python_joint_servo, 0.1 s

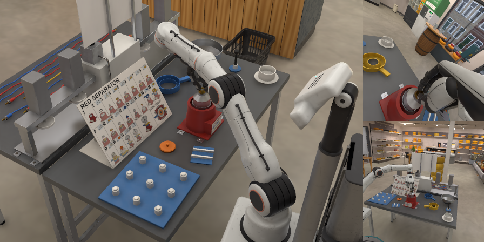R joints 38 45 50 -83 133 70, 472 -499 978, -4 -1 -100, -94 -33 5, 8, tips 21 52 174, 33 79 177, 9 84 178, -14 61 80, -31 59 73. Torso joints 424. Base. Camera -19 949 2086, 29 -71 -65, -93 -38 0
arm.servo_j([0.672, 0.793, 0.876, -1.452, 2.328, 1.220])
arm.gripper.move(0.008)
arm.move_thumb(0.021, 0.052, 0.174)
arm.move_index(0.033, 0.079, 0.177)
arm.move_middle(0.009, 0.084, 0.178)
arm.move_ring(-0.014, 0.061, 0.080)
arm.move_little(-0.031, 0.059, 0.073)
torso.move(0.424)
base.move(0.000, 0.000, 0.000)

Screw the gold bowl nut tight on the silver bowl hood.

arm.servo_j([0.671, 0.794, 0.873, -1.452, 2.329, 1.220])
arm.gripper.move(0.009)
arm.move_thumb(0.022, 0.049, 0.175)
arm.move_index(0.033, 0.084, 0.178)
arm.move_middle(0.009, 0.085, 0.177)
arm.move_ring(-0.014, 0.060, 0.082)
arm.move_little(-0.030, 0.056, 0.076)
